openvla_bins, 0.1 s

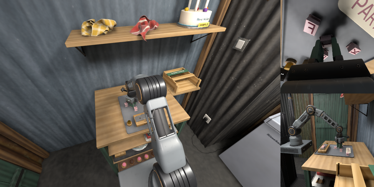R -59 82 853, 0 73 68, 49 -59 64, 23. Base. Camera 1523, 0 -74 -67

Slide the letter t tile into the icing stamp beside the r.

128 124 125 128 128 128 29 128 128 128
